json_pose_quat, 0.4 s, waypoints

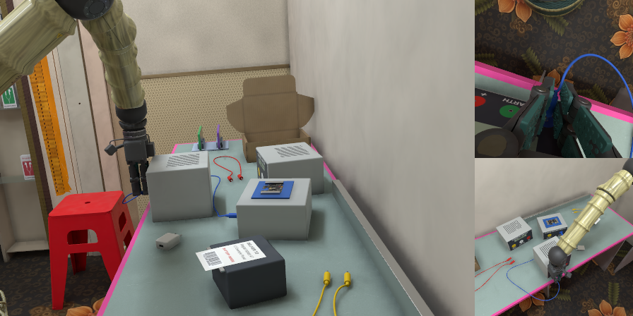R 588 -42 815, -1 0 -100, 37 93 0, 11. Base. Camera 316 -1342 1244, 39 88 -27, 90 -42 -8
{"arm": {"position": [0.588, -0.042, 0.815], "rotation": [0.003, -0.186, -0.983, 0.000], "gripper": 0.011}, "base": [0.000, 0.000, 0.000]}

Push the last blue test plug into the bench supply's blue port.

{"arm": {"position": [0.605, -0.048, 0.815], "rotation": [0.002, -0.185, -0.983, 0.000], "gripper": 0.000}}
